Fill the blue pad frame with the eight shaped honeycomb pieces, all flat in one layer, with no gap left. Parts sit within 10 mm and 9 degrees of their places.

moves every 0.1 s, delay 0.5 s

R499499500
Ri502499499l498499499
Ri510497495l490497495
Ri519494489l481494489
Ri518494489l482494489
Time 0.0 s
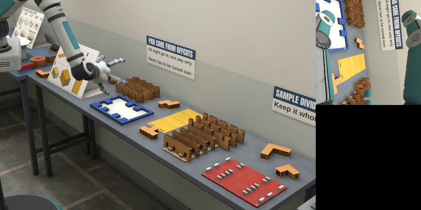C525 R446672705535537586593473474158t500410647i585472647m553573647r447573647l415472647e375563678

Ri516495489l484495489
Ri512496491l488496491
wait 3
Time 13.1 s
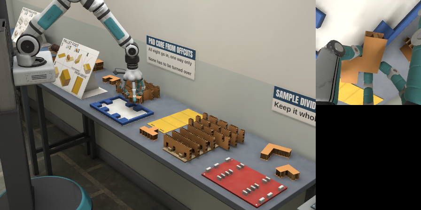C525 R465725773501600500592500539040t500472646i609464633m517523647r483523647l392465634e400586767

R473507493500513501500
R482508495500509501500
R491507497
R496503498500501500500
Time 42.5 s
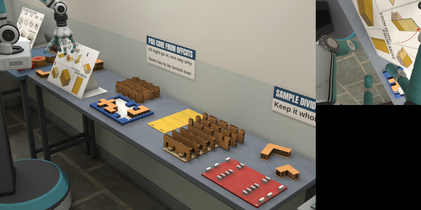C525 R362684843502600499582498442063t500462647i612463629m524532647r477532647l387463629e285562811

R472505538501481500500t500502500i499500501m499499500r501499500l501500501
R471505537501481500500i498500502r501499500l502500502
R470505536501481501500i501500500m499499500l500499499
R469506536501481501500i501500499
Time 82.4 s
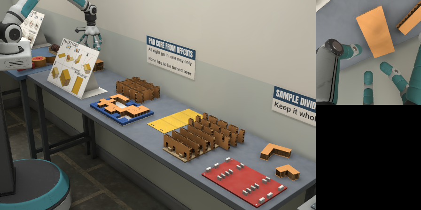C525 R388707938501600499565500576045t500469646i613463629m518525646r482525647l389464631e334591866

R470522535501484500500
R472523531501485500500
R478524524501488500500
R486521515501492500500
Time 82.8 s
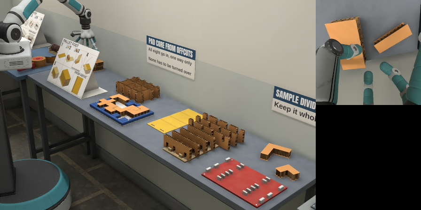C525 R375717954501600499543500590045t500469646i613463629m518525646r482525647l389464631e331600877

R493516506
R498509500
R499503498500500500500
hold
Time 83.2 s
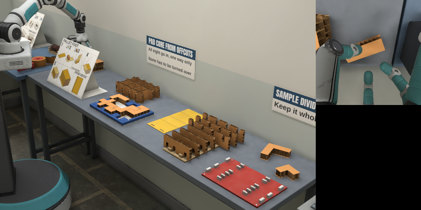C525 R363728969501600500521500598045t500469646i613463629m518525646r482525647l389464631e327612887

hold
hold
hold
R500498498
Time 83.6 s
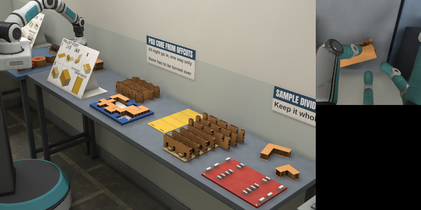C525 R360734972501600500516500599045t500469646i613463629m518525646r482525647l389464631e326619891

hold
R500499498
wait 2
R498501498
R497505498500499500500
R497511498
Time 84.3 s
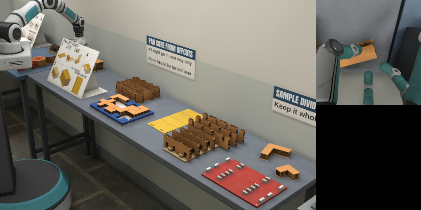C525 R360734972501600500516500599045t500469646i613463629m518525646r482525647l389464631e326619891

R498514498
R499512498
R499507499t500501500m499499500r501499500l498499498
R499504499t500504500m497496500r503496500
Rt500504500
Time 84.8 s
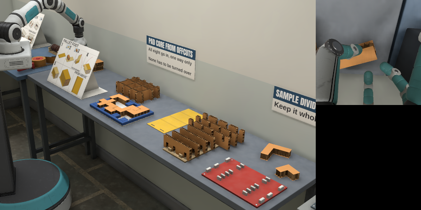C525 R360736972500600500516500599045t500469646i613463629m518525646r482525647l389464631e326620891

Rt500505500m497496500r503496500
Rt500505500m497496500r503496500
Rt500504500m497496500r503496500
Rt500500501m497496500r501498500
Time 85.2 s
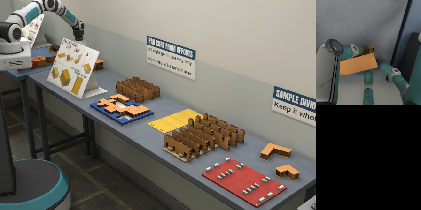C525 R359741971500600500515500599045t500469646i613463629m518524646r482525647l389464631e326623892

Rt500502499i499500501m499499499r501498499l499500499
Ri497501503l500501500
Ri496501504l501500501
Ri496501504
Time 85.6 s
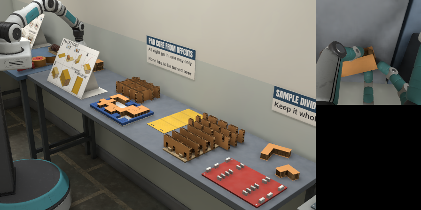C525 R359742971500600500515500599034t500475647i613463629m515520647r485521647l389464631e326623892

hold
R499493499i499500500
R499485499
R500472498
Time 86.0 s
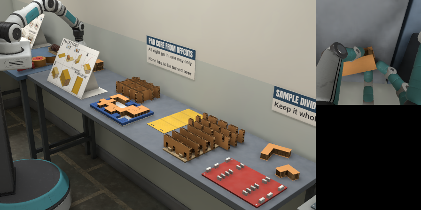C525 R359742971500600500515500599032t500475647i612464630m514518647r485520647l390464632e326623892

R501463495500502500500
R506459485500508500500
R511460474500513500500
R515464467500516500500
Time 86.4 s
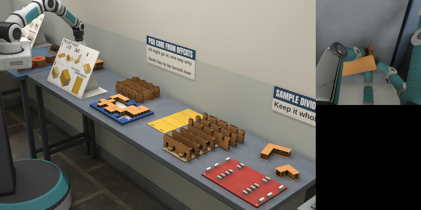C525 R359741971501600500515500599032t500476647i608465633m514519646r485520647l390464632e326623892

R517469464500518500500
R517471463500518500500
R516471463499518500500
R516470463499519501500
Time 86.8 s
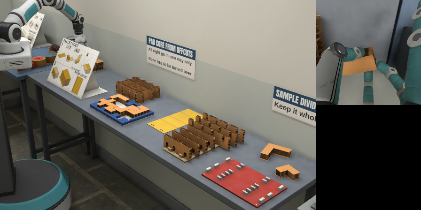C525 R361727969501600500521500598032t500476647i605466636m514519646r485520647l390464632e325612888

R517470463500519500500m500501500r501497498l501501500
R517471463500518500500
R517471463499518500500m500499500r501498499
R517471463499518500500l502500501
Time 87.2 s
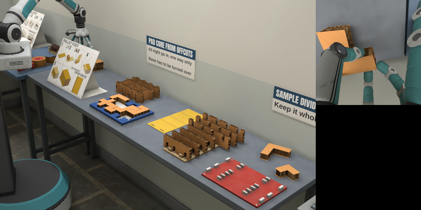C525 R368712954501600501545499589032t500476647i605466636m514519646r485520647l390464632e326596876

R516471463500519500500
R516471463500519500500l500500501
R517470463499518500500
R517470463499518500500l501501501
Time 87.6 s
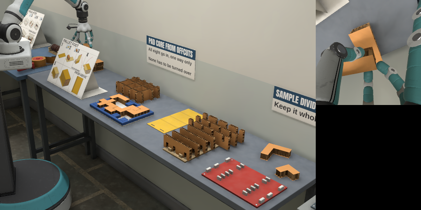C525 R376700938500600501569499573032t500476647i605466636m514519646r485520646l392465633e327585864

R516471463500518500500
R517471464500518500500r502498499l501500500
R517472463500519500500
R517478463500519500500
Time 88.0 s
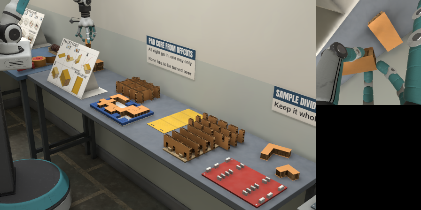C525 R384687922500600500587499550032t500476647i605466636m514518646r485520647l393465633e325577852

R516484463499518500500
R516490463499518500500
R517495463500518500500
R517498463500518500500
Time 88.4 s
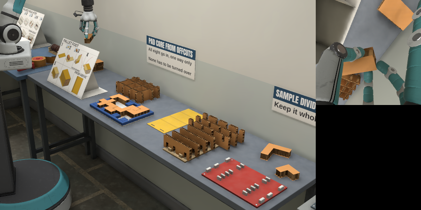C525 R392675906500600500597500524032t500476647i605466636m514518646r485520647l394466635e323571842

R517499463500519500500
R516499463499519500500
R516499463499518499500
R517498463500518499500
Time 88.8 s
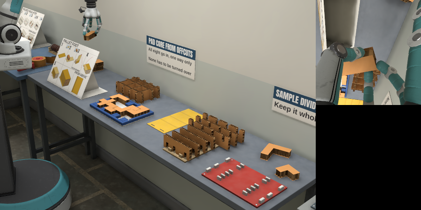C525 R399667890500600500600500495032t500476647i605466636m514518646r486520647l393465634e322569834

R517499463500518500500
R517500463500518500500
R517499464500518500500
R516499463499519500500
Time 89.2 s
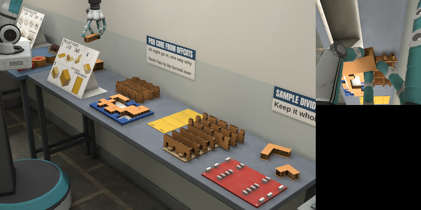C525 R407667874500600500594500467032t500476647i605466636m514518646r486520647l393465634e323568830

R516500463499519500500
R516501463500518499500
R516502463500518499500
R516506463500518500500
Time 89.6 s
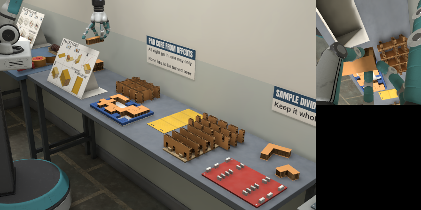C525 R415667858500600500581500442032t500476647i605466636m514518646r486520647l393465634e325568826

R517513464500518500500
R516524464499518500500
R516532465499518500500
R515536466500517499500
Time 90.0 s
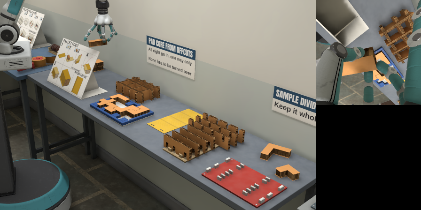C525 R423667842500600500561500421032t500476647i605466636m514518646r486520647l393465634e329570822

R515536466500517499500
R515536466500517499500
R515536466500517499500
R515536466500517500500
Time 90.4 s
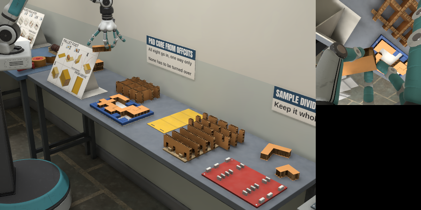C525 R431674827500600500537500407032t500476647i605466636m514518646r486520647l393465634e337573818

R515536466499517500500
R515536466499517499500
R515536467500517499500
R515536467500517500500
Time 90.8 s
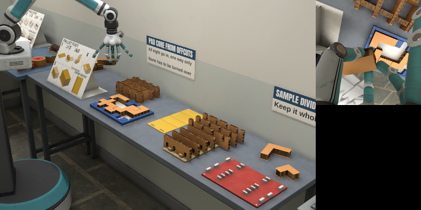C525 R438690812500600500511500401032t500476647i605466636m514518646r486520647l393465634e348580813

R515535467499517499500m499501500r500497499l500500501
R513533470499515499500
R511529475500513499500
R507521483500509499500m500500499r501498499l500500499
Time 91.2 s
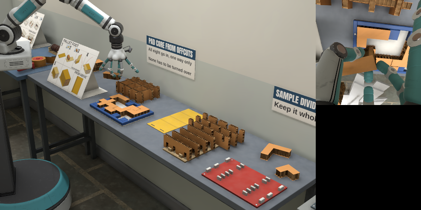C525 R446707797500600500484500401032t500476647i605466636m514518646r486520647l393465634e359591806

R504512491500505499500
R501504496
R499500499
hold
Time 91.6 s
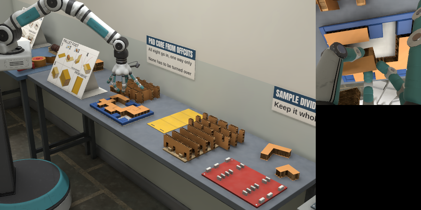C525 R452723782499600500460500408032t500476647i605466636m514519646r485520647l392465633e368605799

hold
hold
hold
R499499501
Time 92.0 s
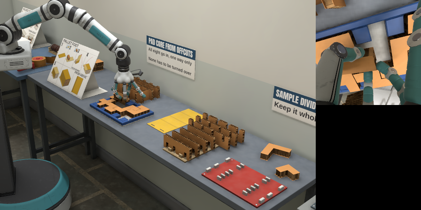C525 R455730777500600501451501413032t500476647i605466636m514519646r485520647l395466636e371612796

R499499502
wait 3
R499501499502499503500
R499502499504498506500
R500504499504499504500
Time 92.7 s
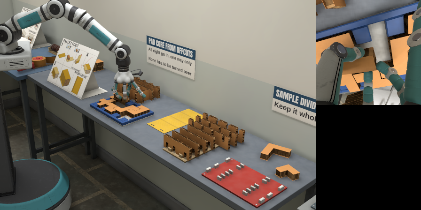C525 R455730778500600500451500413032t500476647i605466636m514519645r485520647l396466637e371612796

R499505499
R498505500500500500500
R499505501
R499503501
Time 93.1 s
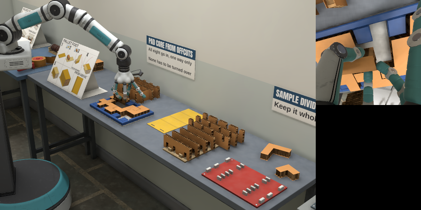C525 R455730778497600502452501412032t500476647i605466636m514519645r485520647l396466637e372613796

R499501500
Rr502499499l495498496
hold
hold
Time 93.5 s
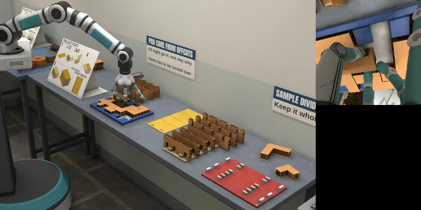C525 R455733777495600505453502412032t500476647i605466636m514519645r485520647l396466637e373617795

R499502500
R499505500501501499500
R499506500
R499506500i504499497
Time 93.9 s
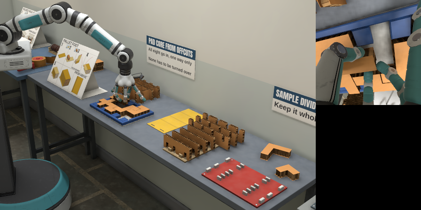C525 R455734777495600505453502412032t500476647i605466636m514519645r485520647l395465636e373618795

R499507501t500501500i501500499r500499500
R499507501500499500500t500499500i500500501r500501500
R499506500m501501500r499501500
R499504500t500499500
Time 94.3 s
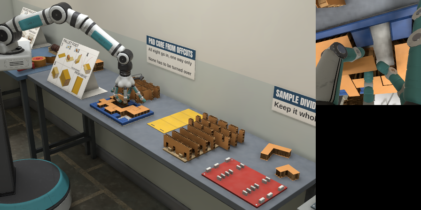C525 R455735777495600506452503412032t500476647i605466636m514519646r486521647l391464633e374619794

Rt500498500m501502500r499501500
R499500500t500497500m502503500r498503500
Rt500495500i504499497m503504501r497503500l498500499
Ri506498495l497499498
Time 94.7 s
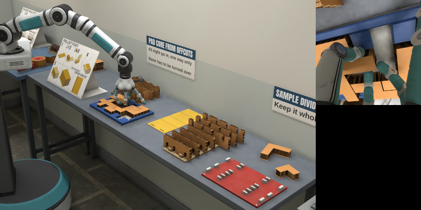C525 R455739777495600506453503412033t500475647i606465635m514519645r485521647l391464633e374621794

Ri505499496m502503501l497499497
Ri504499496l497499497
R499498501i504499496
R499495501
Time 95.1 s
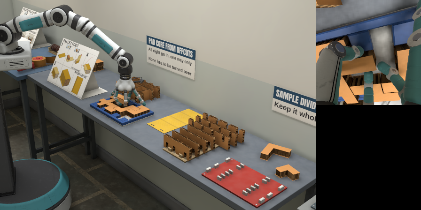C525 R455740777495600506453503412038t500473647i604466637m515521645r484523647l391464633e375622794

R499490500i502499498
R499481500
R499473500
R499470500
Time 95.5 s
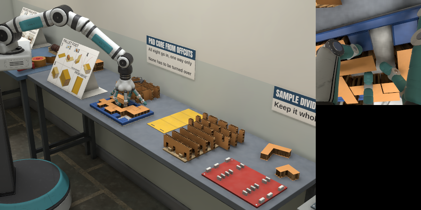C525 R455740777495600506453503412045t500469647i608465633m518524646r482525647l388463630e375622794

R498472500
R498479500
R499486500
hold
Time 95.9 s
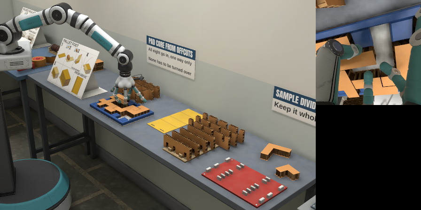C525 R455734777495600506453503412045t500469647i608465634m518524646r482525647l388463630e374619794

hold
hold
B501499500
B502496500
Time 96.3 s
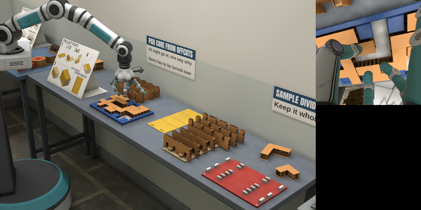C525 R455724777495600506453503412045t500469647i607465634m518524647r482525647l388463630e371612795

B503491500
R500499500 B505487500
B508482500
B510478500
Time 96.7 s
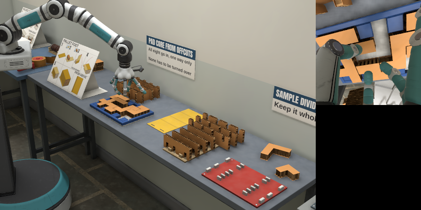C525 R455723777495600506453503412045t500469647i607465634m518524646r482525647l388463630e371612795

B511474500
B513470499
B515466499
B516462500
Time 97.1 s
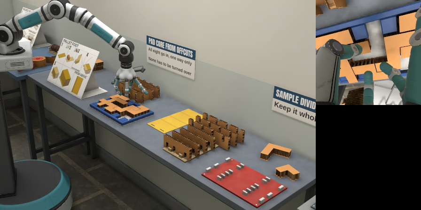C525 R458723774495600505453503412045t500469647i607465634m518524647r482525647l388463630e373612792

B518459500
B519455499
R499499499 B521452499
B522449500
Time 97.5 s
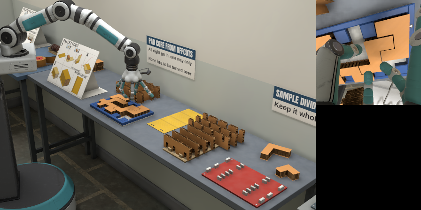C525 R467723764495600505453503412045t500469647i607465634m518524647r482525647l388463630e381612783

B523446500
B524443499
B526441499
B527439499
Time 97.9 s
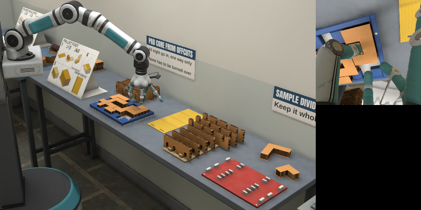C525 R480723747495600505452503412045t500469647i607465634m518524646r482525647l388463630e394612768

B527437499
B527436499
B528435500
B529434500
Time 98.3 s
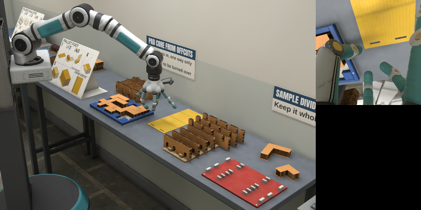C525 R497723727495600506452503412045t500469647i607465634m518524646r482525647l388463630e411612747

B529433499
B529432499
B529432499
B529433499
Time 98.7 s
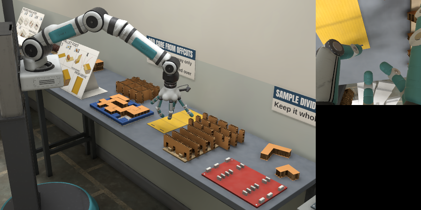C525 R517723703495600506452503412045t500469647i607465634m518524647r482525647l388463630e430612724

B529434499
B528434500
B528435500
B527437499
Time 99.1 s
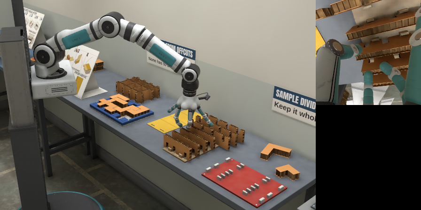C525 R538723677495600506452503412045t500469647i607465634m518524647r482525647l388463630e451612699

B527439499
B526441499
B525443499
B523445499
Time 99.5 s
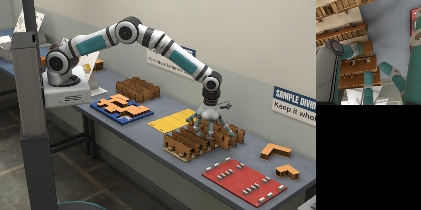C525 R558723652495600506452503412045t500469647i607465634m518524646r482525647l388463630e472612674

B522447500
B521450500
B520454500
B518458499
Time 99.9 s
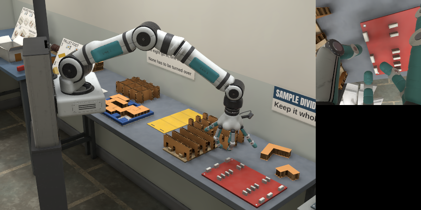C525 R577723629495600506452503413045t500469647i607465634m518524647r482525647l388463630e491612651

B517461499
B515465500
B514469500
B512473500
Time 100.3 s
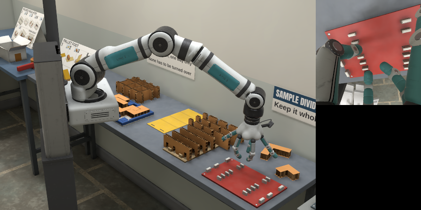C525 R593723609495600506451503413045t500469647i607465634m518524647r482525647l388463630e507612631

B510477500
B508481500
B506485499
B504490499
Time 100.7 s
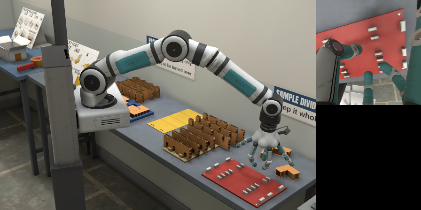C525 R605723595495600506451503413045t500469647i607465634m518524647r482525647l388463630e519612616

B503494500
hold
hold
hold
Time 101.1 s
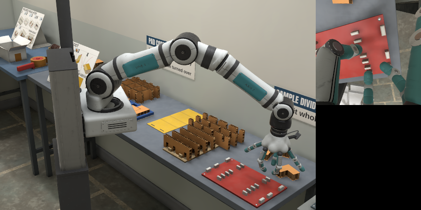C525 R611723587495600506451503413045t500469647i607465634m518524647r482525647l388463630e527612607

hold
hold
R501500503500498500500
R502501507500496499500
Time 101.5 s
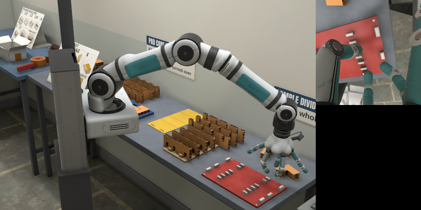C525 R613723585495600506451503413045t500469647i607465634m518524647r482525647l388463630e529612604

R504503512500493499500
R507505517499489499500
R510507522499486498500
R511507525499484498500
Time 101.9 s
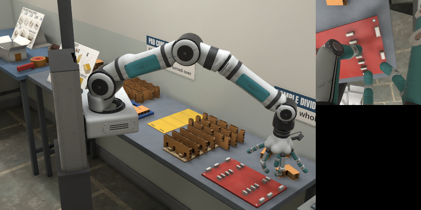C525 R613723585495600506452503413045t500469647i607465634m518524647r482525647l388463630e529612604

R512507526499483498500
R512508526499483498500
R512508526499484498500
R511508525499484498500
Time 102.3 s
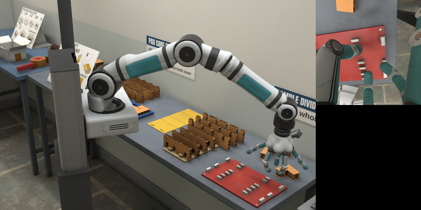C525 R616725591496600504464503407045t500469647i607465634m518524647r482525647l388463630e530613607

R510508523499485498500
R508508519499488499500
R506507513500492499500
R503505507500495499500
